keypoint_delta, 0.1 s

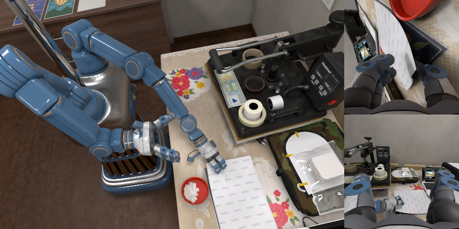R -101 673 347, 100 7 7, 7 -1 -100, 115, tips 0 -72 116, 15 70 117, -15 70 117. L 40 1002 360, 47 59 -66, -35 81 47, 22, tips 0 23 116, 15 -22 118, -15 -22 117. Camera 1053, -12 84 53, 99 15 0

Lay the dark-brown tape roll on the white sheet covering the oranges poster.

R500500500 L500500500498504502502496498t500502500i500499499m500498500
